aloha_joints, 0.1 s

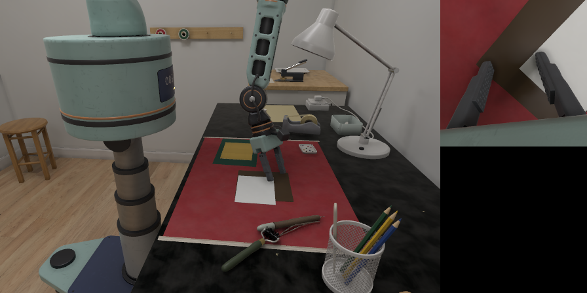R joints -6 80 -13 109 10 -28 -146, 493 -110 8, 33 -27 -91, -62 -79 1, 52. Torso joints 349. Camera 412 -828 418, -11 91 -41, 99 11 -1
[-0.110, 1.405, -0.225, 1.905, 0.179, -0.483, -2.546, 0.65, 0.349]

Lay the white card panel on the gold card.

[-0.099, 1.406, -0.222, 1.909, 0.185, -0.480, -2.562, 0.78, 0.349]
